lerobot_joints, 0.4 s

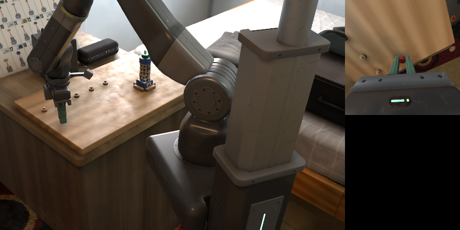R joints -48 53 94 0 34 139, 421 309 47, 0 0 -100, -100 2 0, 17. Torso joints 453. Base. Camera -689 450 797, 75 -35 -55, -38 -92 6
{"j1.pos": -48.4, "j2.pos": 52.9, "j3.pos": 93.5, "j4.pos": 0.1, "j5.pos": 33.7, "j6.pos": 139.5, "grip.pos": 15, "t1.pos": 453.3, "forward.pos": 0.0, "left.pos": 0.0, "turn_left.pos": 0.0}

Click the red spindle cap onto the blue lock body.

{"j1.pos": -40.7, "j2.pos": 46.9, "j3.pos": 96.1, "j4.pos": 0.1, "j5.pos": 37.2, "j6.pos": 131.8, "grip.pos": 0, "t1.pos": 453.3, "forward.pos": 0.0, "left.pos": -0.1, "turn_left.pos": 0.0}
